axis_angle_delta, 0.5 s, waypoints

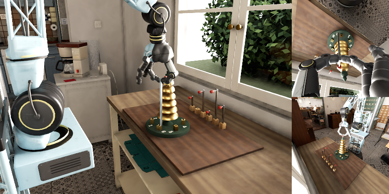R 529 68 272, 18 15 -97, -43 90 6, 1, tips 0 -15 157, 30 94 176, 0 9 159, -30 106 172. Base. Camera 41 -703 529, 45 83 -33, 88 -48 -2

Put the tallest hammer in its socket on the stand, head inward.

position: 0.6 1.6 -0.2; gripper: 0.0; thumb: 0.0 0.8 -0.4; index: 0.0 0.0 0.0; middle: 0.0 -1.3 -0.7; ring: 0.0 0.3 -0.3
base: 0.0 0.0 0.0
